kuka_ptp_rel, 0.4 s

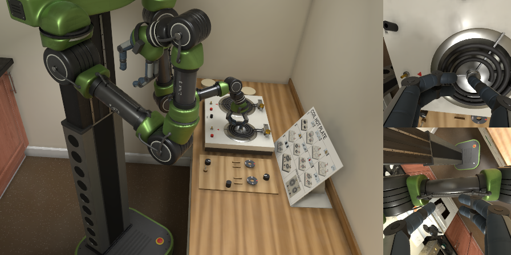R joints -1 61 119 -1 112 1, 302 -215 1598, -47 -1 -88, 88 0 -47, 40, tips 0 -29 145, 12 28 146, -12 28 146. L joints 55 -1 99 17 -73 144, 327 541 969, -15 -5 -99, 92 35 -16, 22, tips 0 45 145, 12 6 129, -12 6 129. Torso joints 825. Base. Camera 830 -824 2049, -38 69 -62, 85 52 6

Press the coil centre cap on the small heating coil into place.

R: PTP_REL {A1 -0.51, A2 0.08, A3 -0.83, A4 -0.47, A5 0.59, A6 0.11}
R: GRIP(40.2)
L: PTP_REL {A1 0.02, A2 0.13, A3 -3.20, A4 0.27, A5 2.73, A6 -0.94}
L: GRIP(23.9)
L: SET_thumb({thumb_x 0.0, thumb_y 1.9, thumb_z -0.9})
L: SET_index({index_x 0.0, index_y 2.6, index_z -2.0})
L: SET_middle({middle_x 0.0, middle_y 2.6, middle_z -2.0})
